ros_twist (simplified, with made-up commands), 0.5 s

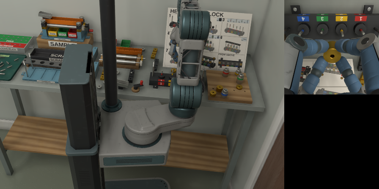R 257 364 151, 1 1 -100, -57 82 0, 24, tips 0 -20 157, 21 0 157, 0 23 157, -22 0 157. Base. Camera -25 -837 963, 7 75 -65, 100 -7 3

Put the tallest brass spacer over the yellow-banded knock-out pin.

twist: {linear: {x: -0.043, y: -0.006, z: -0.003}, angular: {x: 0.00, y: 0.00, z: 0.00}}
gripper: {position: 0.009}
thumb: {thumb_x: 0.000, thumb_y: 0.000, thumb_z: 0.000}
index: {index_x: 0.000, index_y: 0.000, index_z: 0.000}
middle: {middle_x: 0.000, middle_y: 0.000, middle_z: 0.000}
ring: {ring_x: 0.000, ring_y: 0.000, ring_z: 0.000}
cmd_vel: {linear: {x: 0.000, y: 0.000}, angular: {z: 0.000}}
